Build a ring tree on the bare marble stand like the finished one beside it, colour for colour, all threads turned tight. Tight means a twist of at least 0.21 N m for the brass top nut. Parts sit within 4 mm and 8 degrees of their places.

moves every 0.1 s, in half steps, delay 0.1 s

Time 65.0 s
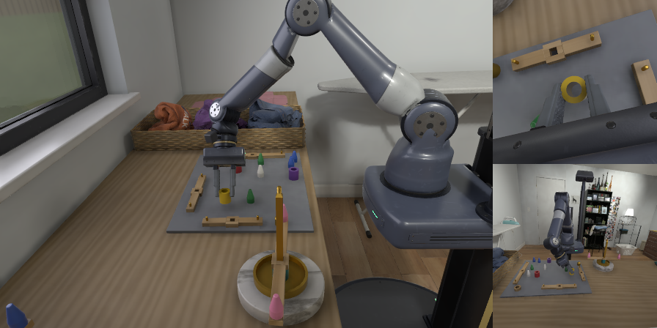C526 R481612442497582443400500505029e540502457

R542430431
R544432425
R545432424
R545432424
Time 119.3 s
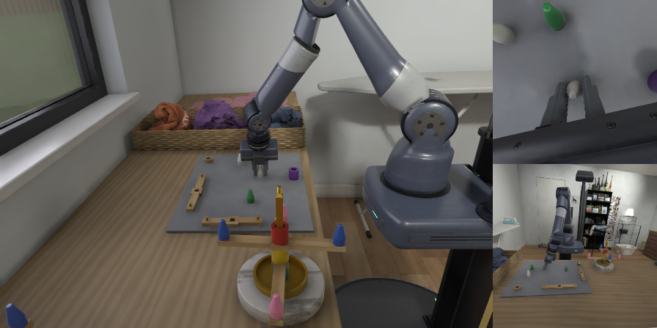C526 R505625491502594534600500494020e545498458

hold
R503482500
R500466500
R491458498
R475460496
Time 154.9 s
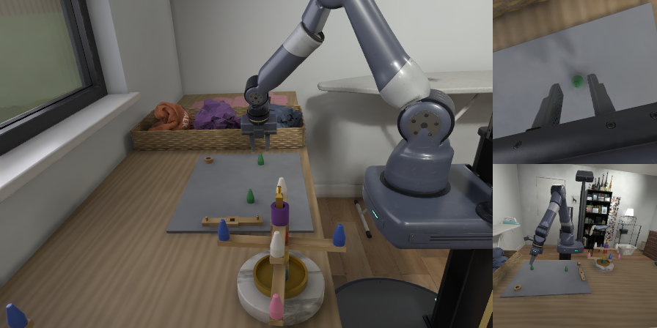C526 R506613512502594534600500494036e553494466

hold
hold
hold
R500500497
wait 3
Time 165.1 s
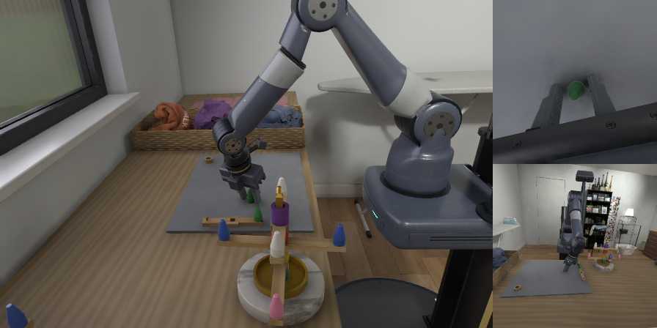C526 R497625454518594529584500446036e537502437

hold
hold
hold
hold
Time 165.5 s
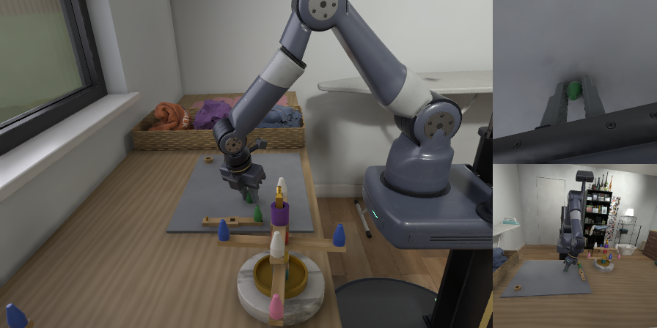C526 R497625454518594529584501446021e537502438

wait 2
R501480498
R500460497500502500500
R492444491500508500500
R482440484500516500500
R471450475500524500500
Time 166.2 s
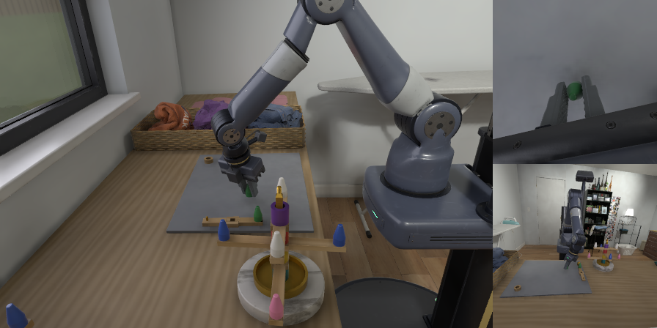C526 R496616452519594528582501442021e541498437

R465464467500532500500
R461478462500536500500
R458484459500536500500
R457490461498536499500
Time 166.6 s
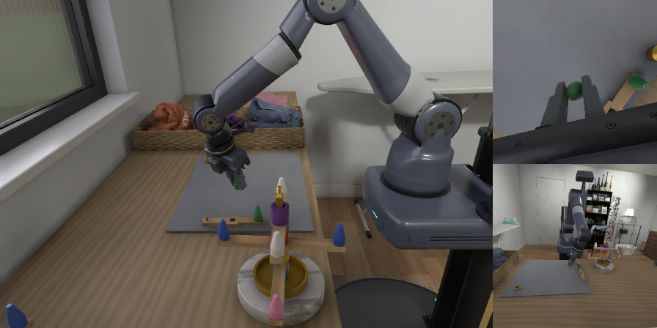C526 R486609443526594522563501422021e538502435

R455494460498538499500
R457500458500538500500
R458504459500536500500
R461512462499534502500
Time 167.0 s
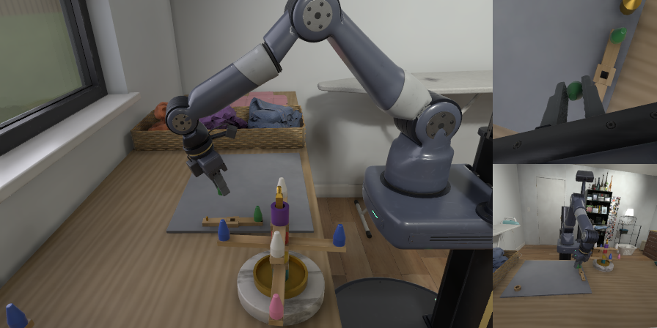C526 R478608435531594514542500409021e530510432

R466522468499530502500
R476532476500524500500
R484534485500514500500
R494520495500506503500
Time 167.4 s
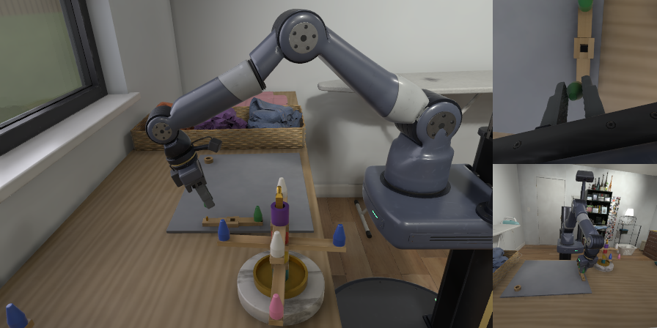C526 R471614429534594508522500402021e524519431

R500506500
hold
hold
R503508500
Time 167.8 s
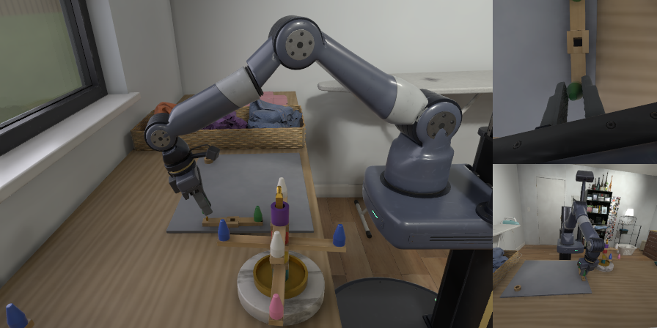C526 R470616428533594507521500402021e524519431

R503518500
R502520501
R502516501
R502516501
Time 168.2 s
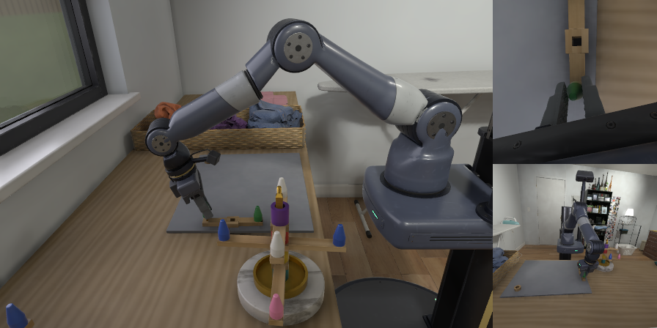C526 R470619428533594507521500402021e523521431

R502516501
R502508501
hold
hold
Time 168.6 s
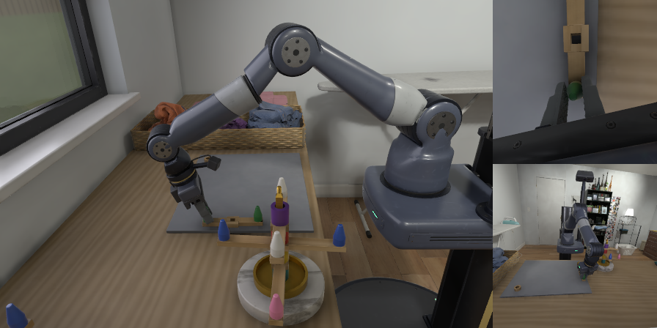C526 R470622428533594507521500402021e522522431

R502498501500500500515
hold
hold
hold
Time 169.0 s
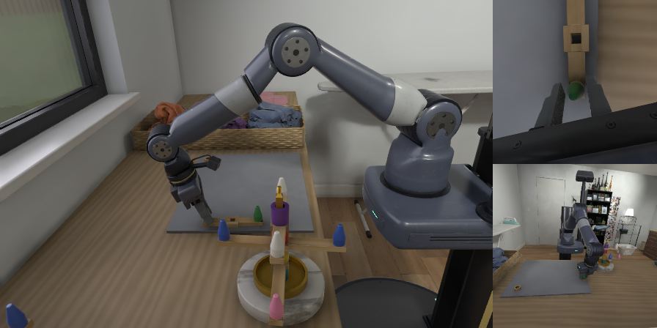C526 R470622428533594507521500402036e522522431

hold
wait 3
R496480499
R490460497
R490442497499502502500
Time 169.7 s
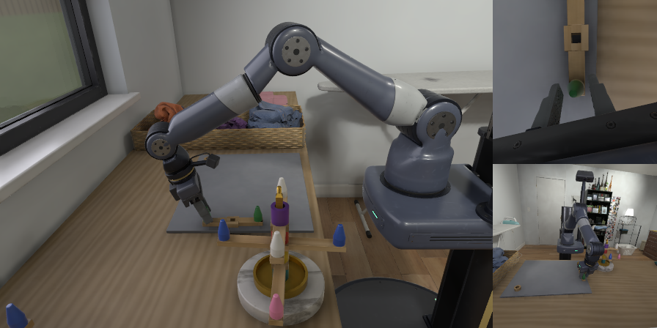C526 R469618428533594507521500402036e523521431

R497436498499506502500
R517446498499510504500
R537466499499516504510
R553488501498522506500
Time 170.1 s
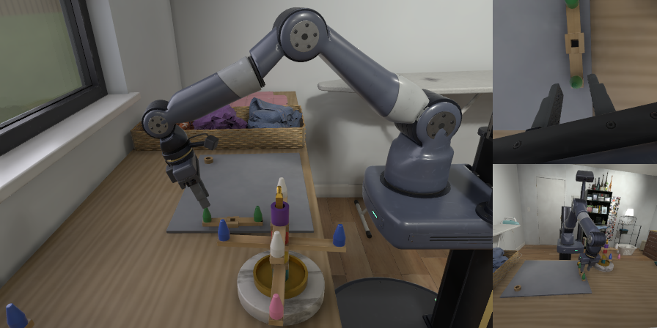C526 R472607427531595504513500401036e529513432

R560508502499524507500
R556532501499522507500
R543548501501518506500
R527552501500510503500
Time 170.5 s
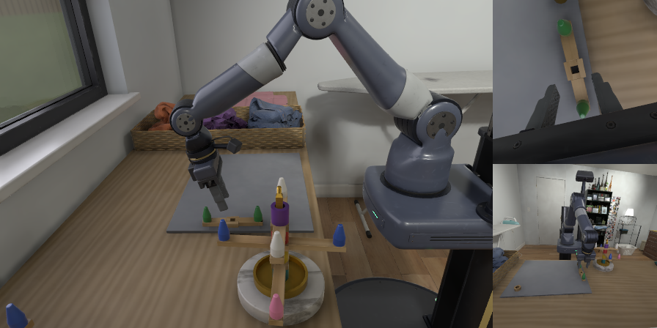C526 R484615427526597499496500400046e534505433

R514544501
R507526501
R503506500499500502500
hold
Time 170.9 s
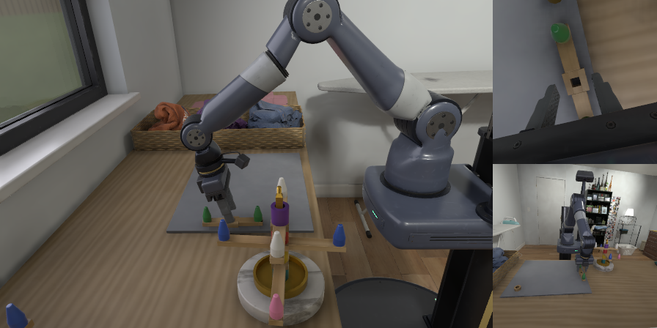C526 R485620427525597499496500400046e533507433

R502498501
R502502501
R502510501
R503520502
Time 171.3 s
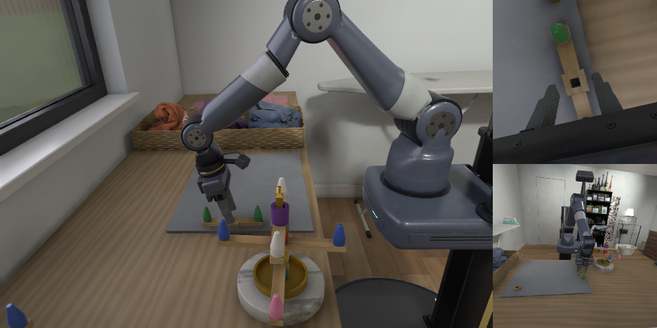C526 R485621427525597499496500400046e532508433

R503524502
R504520501
R503512500
hold
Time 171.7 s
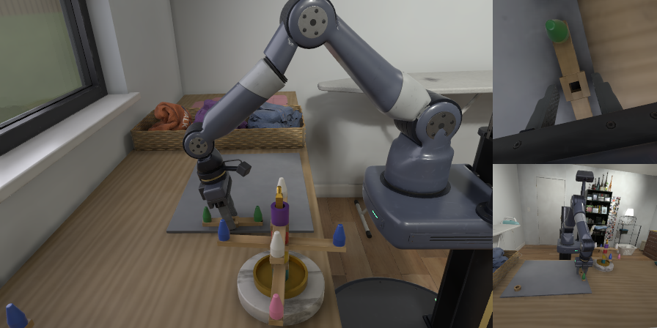C526 R485625427525597499496500400046e530510433

R502498501
R502498501500502500474
R502498501
R502498501500500500500
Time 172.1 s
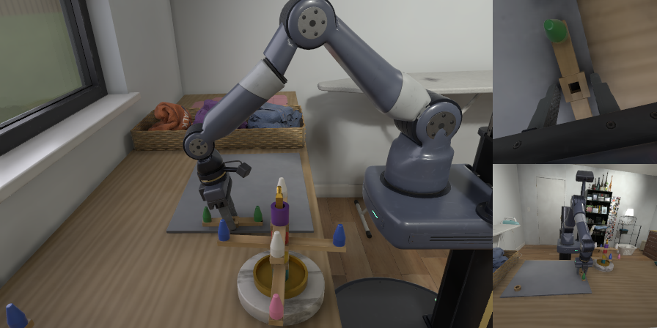C526 R485625427526597498495500400032e530510433

hold
hold
hold
R502480501
R502460501
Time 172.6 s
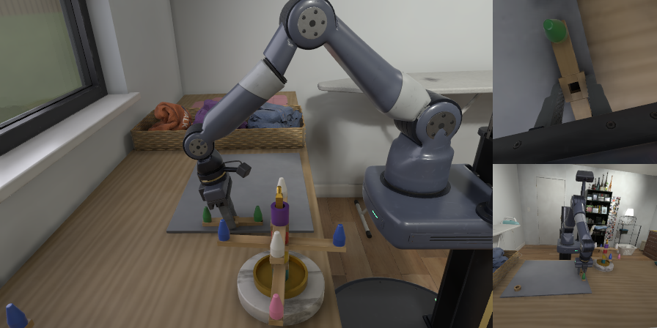C526 R485624427526597499495500400031e531509433

R503442500
R504430498
R504420495
R505414491
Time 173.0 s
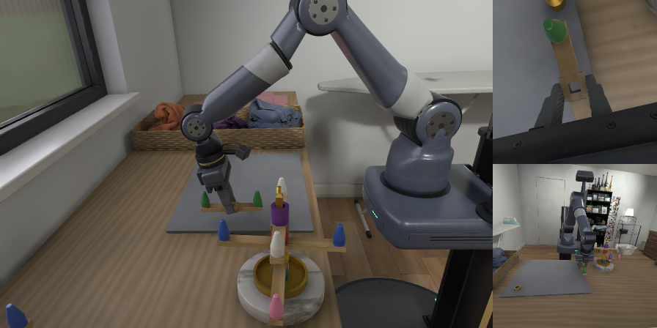C526 R485610426525597499495500400031e537502433

R508410486
R511408480
R514408470500502500500
R519408459500504500500
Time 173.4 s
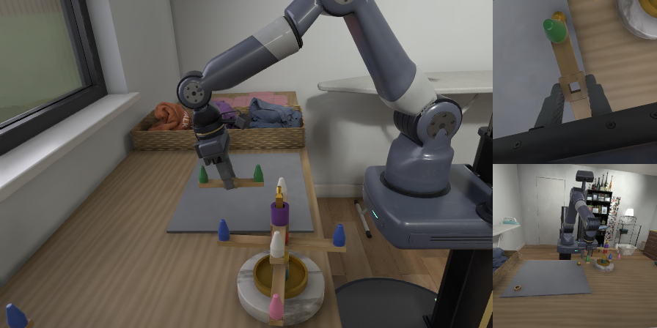C526 R487590422525597498494500400031e546494432

R524412450
R525418443498504499500
R528424435498504499500
R532428431500504500500
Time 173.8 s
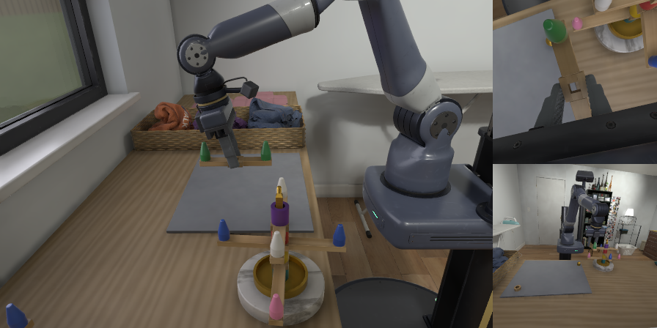C526 R493572409525597498492500400031e556488428

R531434428500504500500
R533440426498504499500
R531454428498504499500
R529470434500504500500
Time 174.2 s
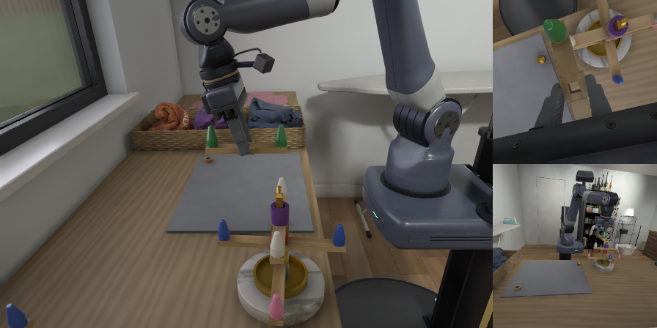C526 R499559393525597497489500401031e562485424

R525496446500504500500
R521518458
R514532470498502499500
R509532482
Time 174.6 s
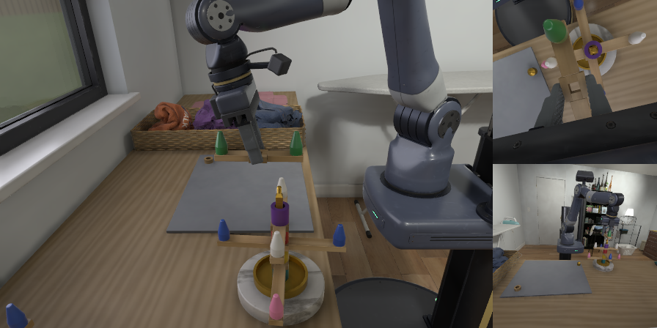C526 R504562383526597497487500401031e563486420

R506520492
hold
hold
hold
R512500491
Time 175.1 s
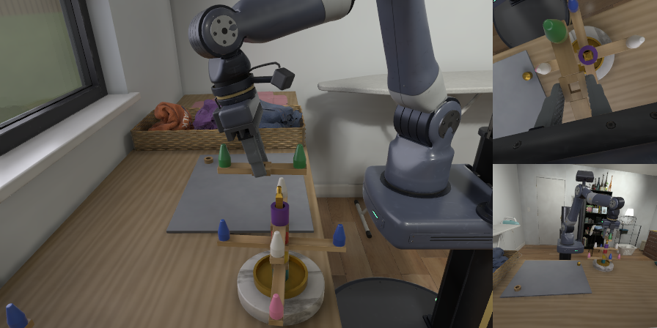C526 R504565382526597496486500401031e562486419

R523502477
R528504471
R528506471
R522510479
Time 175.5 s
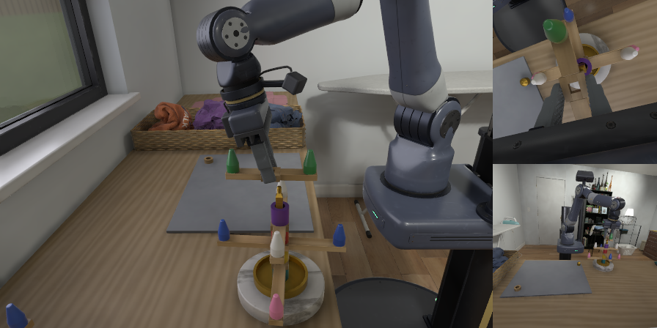C526 R510566375526597496487500401031e565486418

R516514487
R508518496
R503520500
R502520501
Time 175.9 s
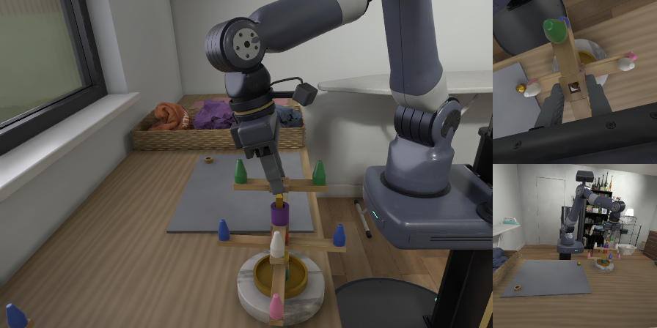C526 R511570374526597496486500401031e565486416

R500520503
R500520503
R502520504
R503520502
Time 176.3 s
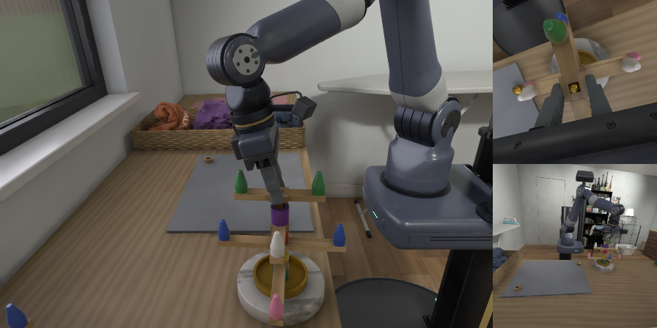C526 R511575374526597496486500401031e563487416

R502518501
R502510501
hold
hold
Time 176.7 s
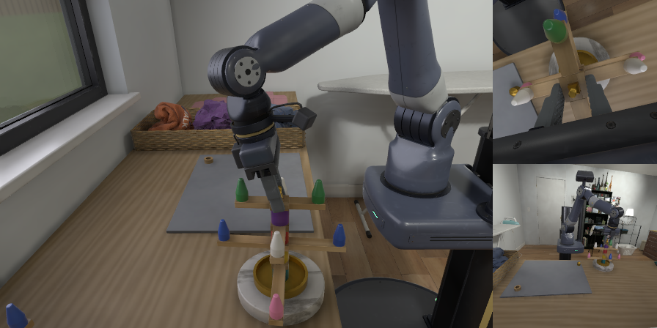C526 R511578374526597496486500401031e562487415

R500498503500500500515
hold
hold
hold
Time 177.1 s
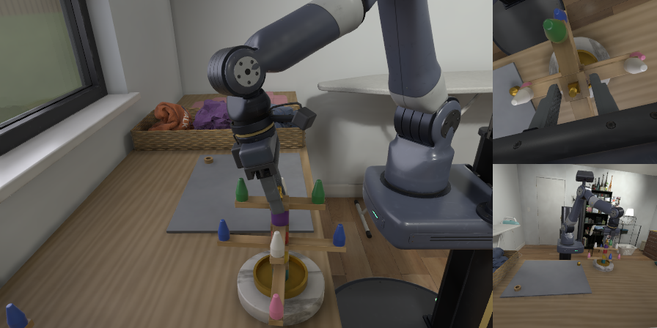C526 R511578374526597496486500401046e562487415

hold
hold
R498480503
R492462507
R484450520499494502500
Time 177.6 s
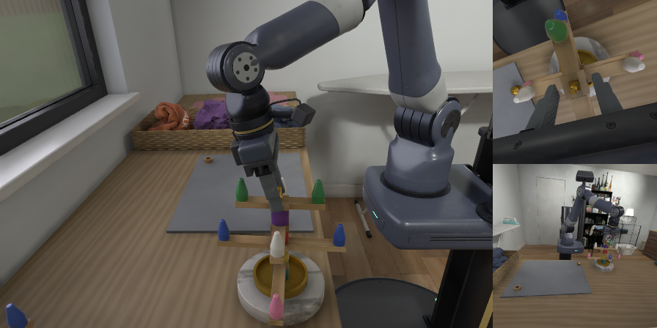C526 R510574374526597496486500401046e563487416

R477450538500484500500
R473458563500474500500
R472472580500468503500
R473484589500464503500
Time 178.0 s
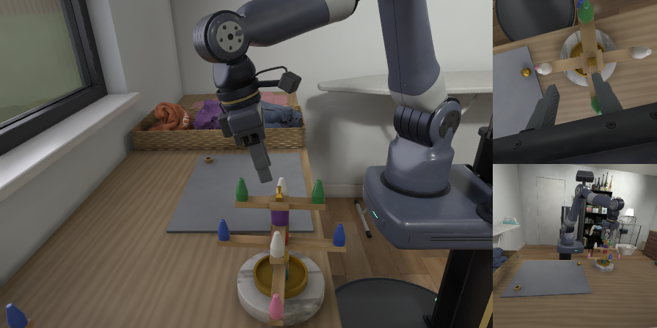C526 R504565389525597501507500400046e563486421

R474494591502462501500
R474502591502462501500
R475506590499464502500
R474510591499462502500
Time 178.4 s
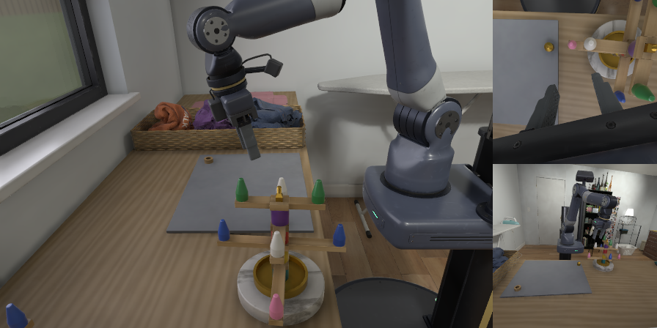C526 R498565406523597507531499405046e562485426

R471514592500462503500
R472516590500462503500
R472518590500462503500
R473520589500462500500
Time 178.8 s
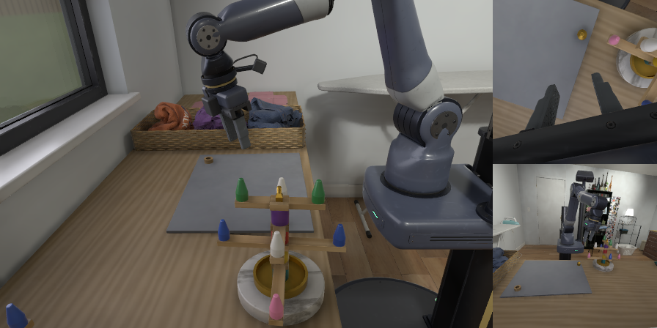C526 R492569425519597512557500418046e560485432

R473522589500462500500
R472524590499462502500
R473524589500462503500
R473524589500462503500
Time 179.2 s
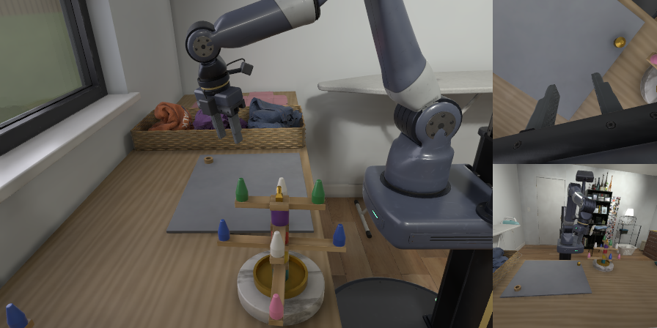C526 R485574445514598517578500437046e556487437

R472526587499462502500
R472530590499462502500
R473532589499462502500
R472532587499462502500
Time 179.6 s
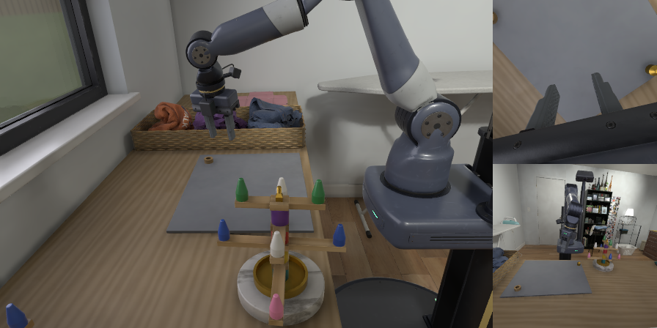C526 R478582466507598518594499465046e551490444

R471534589499462502500
R471536589499462502500
R473536586499462502500
R473538586500462500500
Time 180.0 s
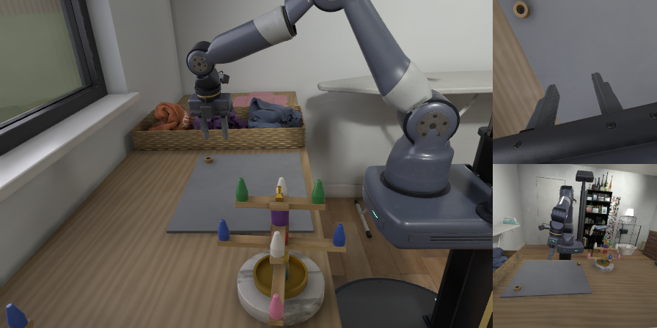C526 R472590486502598518600499493046e545496453

R473542589502462501500
R473546586499462502500
R474550584499462502500
R474558584499462502500
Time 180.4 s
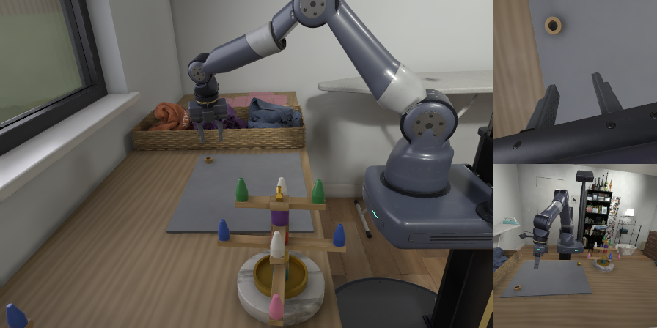C526 R466599502497598517598500518046e539505464

R474562581500464500500
R477562571500470500500
R481562559500474500500
R489554540499482502500
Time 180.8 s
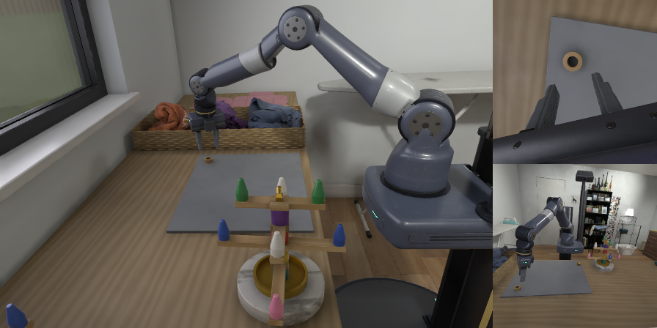C526 R461613518494599516591499541046e532519474

R493542522500490503500
R498522509502496501500
hold
hold
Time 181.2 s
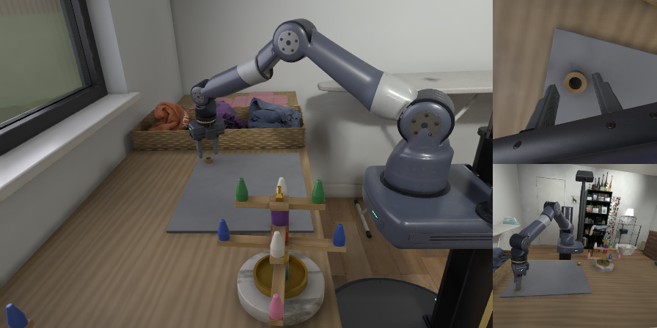C526 R460619521492599515589500545046e531523477

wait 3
R501498498
R502498497
hold
hold
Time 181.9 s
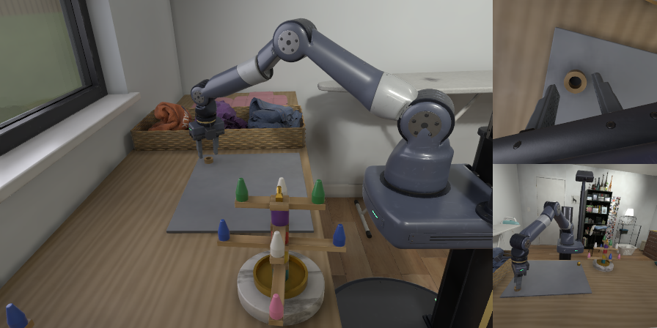C526 R460619521492599515589500545046e531523476

hold
R501510498
R501522498
R502528501
R502524501
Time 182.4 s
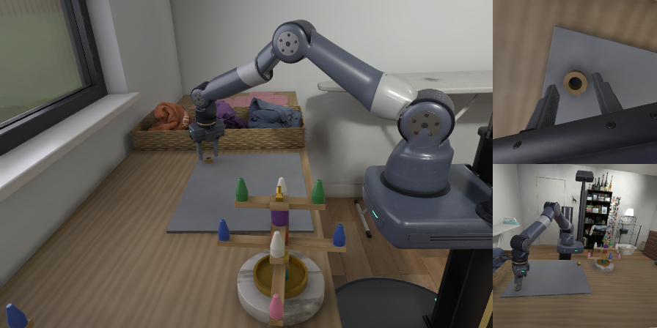C526 R460623521493599515589500545046e530525477

R502512501
hold
hold
R501498498500500500474
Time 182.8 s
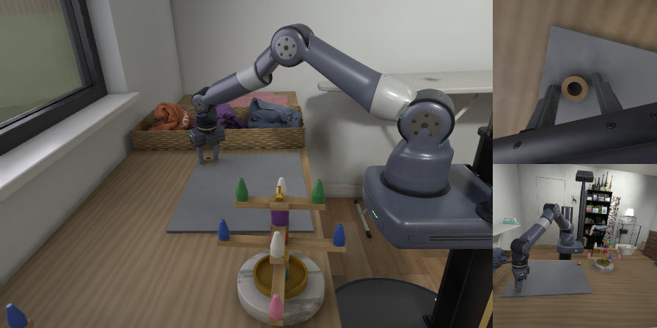C526 R460625521492599515589500545046e529526477

hold
hold
hold
hold
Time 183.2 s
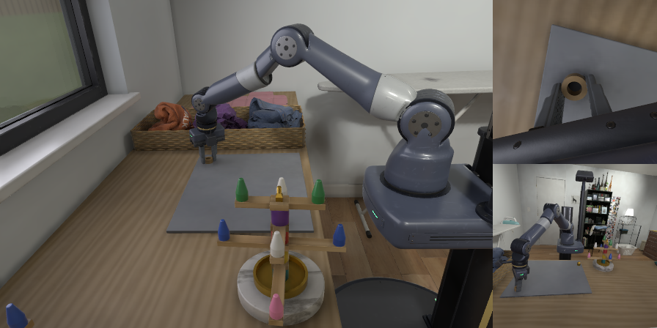C526 R460625521492599515589500545030e529526477

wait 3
R503482500
R504462495
R509448479500496500500
R518448458500490500500
R528452433500486500500
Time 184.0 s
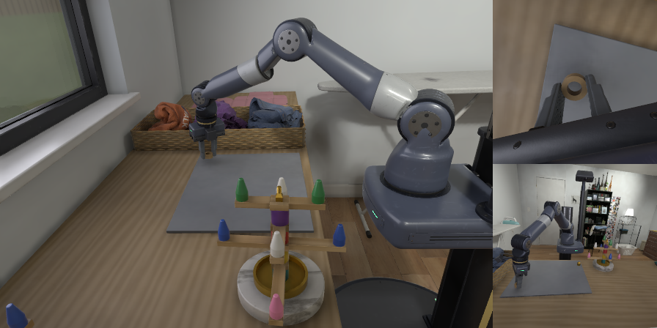C526 R461617518492599515588500547030e533518474

R534456415500482500500
R539458406500480500500
R540460404498480499500
R541462403498480499500
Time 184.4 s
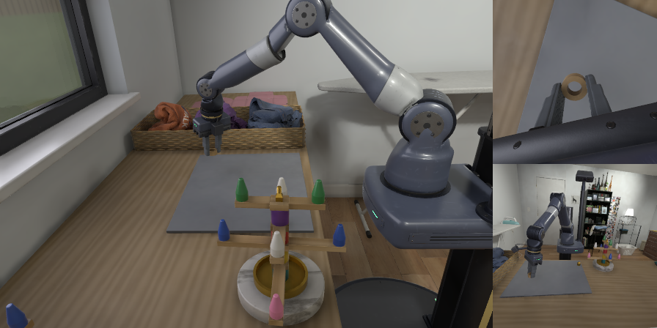C526 R468608499490598514581500559030e541503463

R540462404500480500500
R538460403500478500500
R537462405498480499500
R540462404498480499500
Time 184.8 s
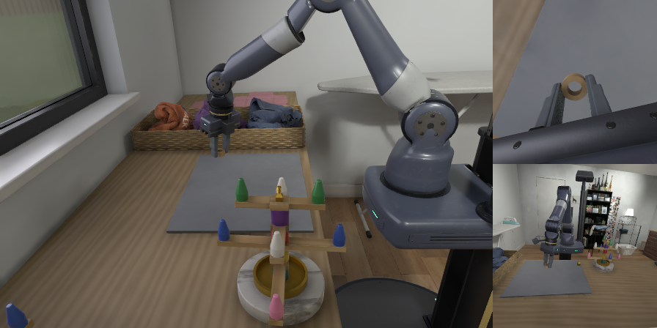C526 R476600478488598513571500571030e551492452

R540462404497480500500
R538462403497480500500
R536462403498480499500
R536462403500478500500
